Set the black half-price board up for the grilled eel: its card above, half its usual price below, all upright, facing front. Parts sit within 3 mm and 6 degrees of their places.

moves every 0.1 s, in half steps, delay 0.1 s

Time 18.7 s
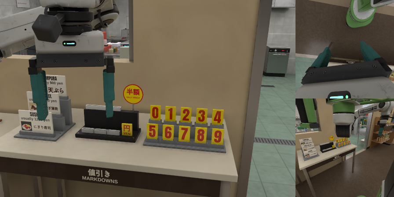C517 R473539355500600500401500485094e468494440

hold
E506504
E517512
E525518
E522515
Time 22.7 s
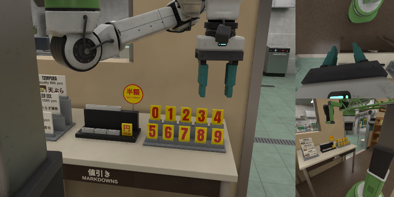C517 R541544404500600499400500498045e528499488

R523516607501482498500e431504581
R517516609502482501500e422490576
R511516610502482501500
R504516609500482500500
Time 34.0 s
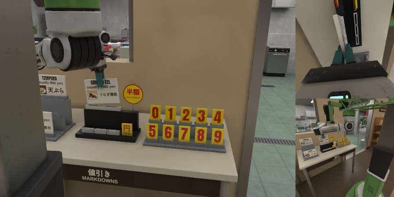C517 R444585577509600499482500402012e391536507

R497518500
R496514499
R494508501
R496506502500500503500
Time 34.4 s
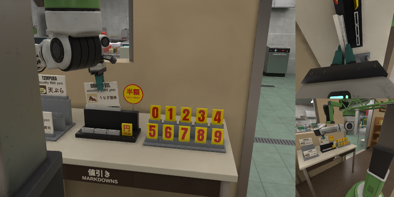C517 R443589577509600499482500402012e391539506

R500506500501500506500
R504510498502500510500
R507514498503500513500
R508516499503500513500
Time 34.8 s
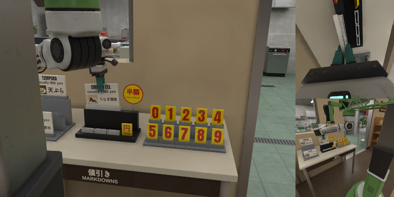C517 R444590577505600500482501402012e391539506

R506510499502500510500
hold
hold
R500500500500500500520
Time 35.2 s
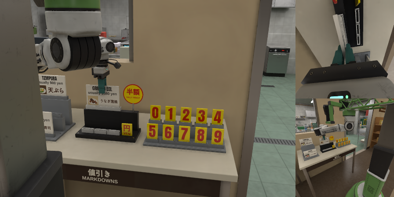C517 R445592577500600500482500402012e393539508

hold
hold
hold
hold
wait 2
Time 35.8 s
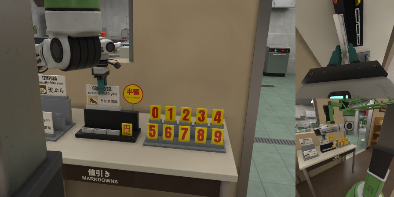C517 R445592577500600500482500402029e393539508

hold
hold
hold
hold
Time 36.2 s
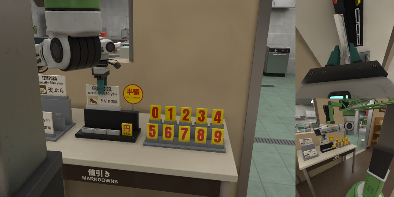C517 R445592577500600501482501402032e393539508

hold
hold
R500480500
R501456498
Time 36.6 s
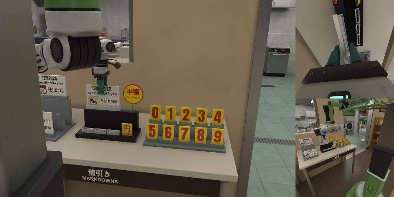C517 R445592577500600500482500402032e393539508

R508434496
R518426494
R544434484
R568450473e519464518
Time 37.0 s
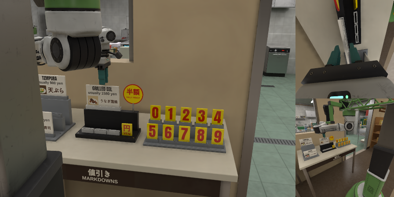C517 R448578576500600501482501402032e393532509

R587470460e525470523
R595488451e529476524
R598504446e534488525
R599508449e538494526
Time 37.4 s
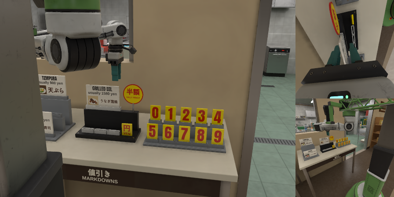C517 R466573567500600501482501402032e398526514

R596522449e550510531
R599522452e553514530
R598528453e558520530
R596534455
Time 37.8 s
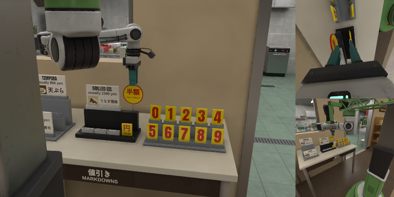C517 R487578556500600501482501402032e408526520

R597534458
R597538458
R595542459
R594544458
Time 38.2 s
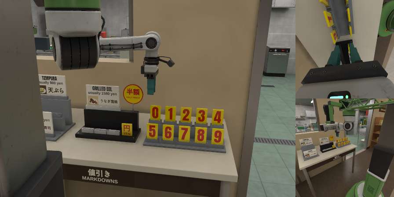C517 R508585547500600500482500402032e422530526

R593546460
R591550461e580536509
R590554463e584540504
R585560466
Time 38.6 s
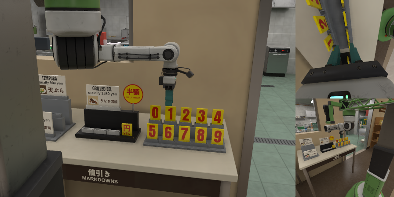C517 R528596539500600500482500402032e440536529

R574566470500500500500
R559570476
R535562485
R514546496
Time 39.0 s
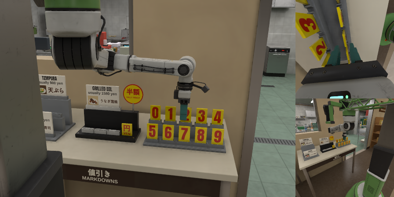C517 R542610533499600500482500402032e456544528

R503524500
hold
hold
hold
R499516502
